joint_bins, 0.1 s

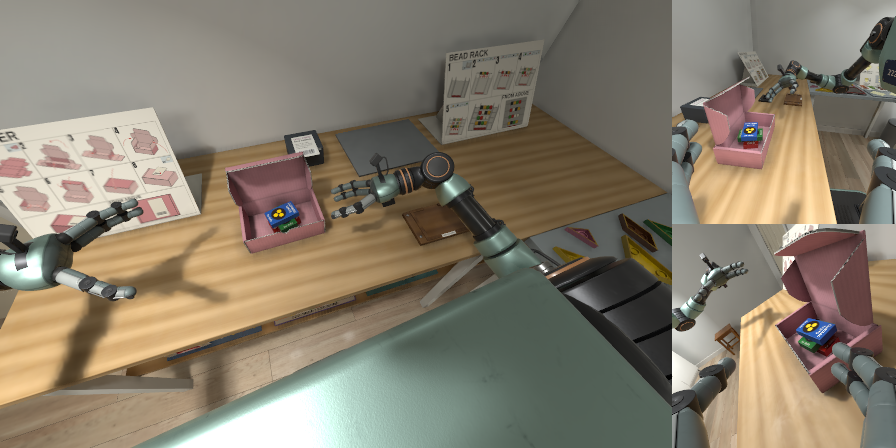R joints 1 41 112 105 -70 55, 461 -170 142, 22 92 -31, 83 -35 -44, 99, tips 0 -59 146, 12 57 146, -12 58 147. L joints 7 56 108 133 -77 21, 433 217 236, 3 -98 -21, -100 -3 1, 126, tips 0 90 136, 12 -89 137, -12 -89 137. Torso joints 632. Base. Head -22 55. Camera 119 -27 583, 53 -21 -82, -37 -93 0

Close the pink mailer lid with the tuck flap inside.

134 126 124 127 124 130 176 128 133 128 128 123 128 128 123 128 134 115 122 116 120 132 255 128 128 128 128 128 128 128 128 128 128 128 128 128 128 128
